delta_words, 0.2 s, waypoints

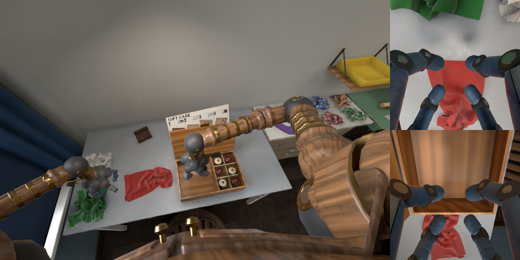R 0 801 288, 0 100 -1, -56 0 -83, 50, tips 0 -35 179, 34 0 178, 0 34 179, -35 0 179. L -470 871 221, 0 100 0, -88 0 48, 50, tips 0 34 179, 35 0 178, 0 -35 179, -35 0 179. Base. Camera 1010, 0 83 56, 100 0 0

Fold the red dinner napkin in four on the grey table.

R right 0 tipaway 0t500500500i501500500m500501500r499500500 L open 2t500502501i503500501m500499500r497500501 B500500500
